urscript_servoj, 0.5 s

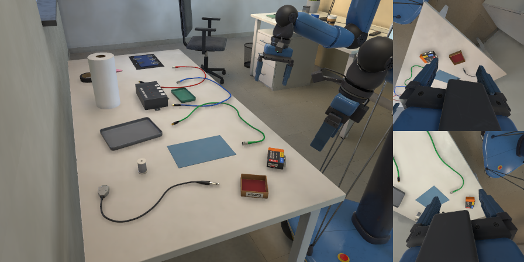R joints -13 -3 115 4 -103 113, 432 -123 217, 14 10 -99, -98 16 -12, 94. L joints 20 -6 120 9 -102 119, 423 303 235, 25 -8 -97, 68 72 12, 94. Torso joints 832. Base. Camera 799 906 643, -7 -85 -53, -100 8 1
servoj([-0.2193, -0.0457, 2.0053, 0.0706, -1.8022, 1.9698]) # right
rq_move(0) # right
servoj([0.3547, -0.0978, 2.0997, 0.1637, -1.7850, 2.0698]) # left
rq_move(0) # left
set_torso([0.832])
set_base([0.000, 0.000, 0.0000])

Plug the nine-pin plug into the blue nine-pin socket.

servoj([-0.2208, -0.0449, 2.0039, 0.0699, -1.8015, 1.9710]) # right
servoj([0.3559, -0.0972, 2.0975, 0.1644, -1.7842, 2.0687]) # left
set_base([-0.011, 0.038, -0.0859])
